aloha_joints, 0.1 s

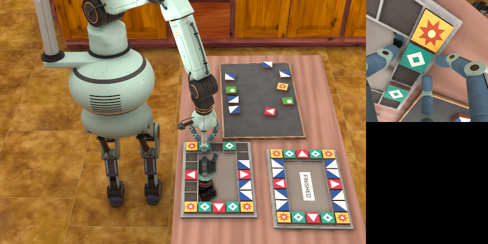R joints 134 57 99 13 31 -145, -388 -367 793, 2 0 -100, 100 0 2, 50, tips 0 -53 147, 20 11 146, -21 12 146. Torso joints 277. Base. Camera -1670 -380 2104, 72 5 -69, 3 -100 -4
[2.340, 0.991, 1.730, 0.226, 0.542, -2.536, 0.35, 0.000, -0.053, 0.147, 0.020, 0.011, 0.146, -0.021, 0.012, 0.146, 0.277, 0.000, 0.000, 0.000]

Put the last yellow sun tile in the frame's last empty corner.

[2.335, 0.952, 1.740, 0.217, 0.569, -2.511, 0.35, 0.000, -0.053, 0.146, 0.020, 0.012, 0.146, -0.021, 0.012, 0.146, 0.277, 0.000, 0.000, 0.000]
